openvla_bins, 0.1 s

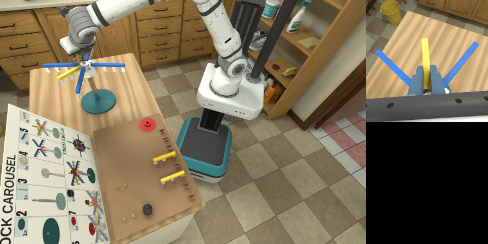R -425 -270 762, -57 13 81, 61 -60 52, 11. Base. Camera 1605, 9 -60 -80

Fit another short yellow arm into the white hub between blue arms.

128 128 128 128 128 128 0 128 128 128
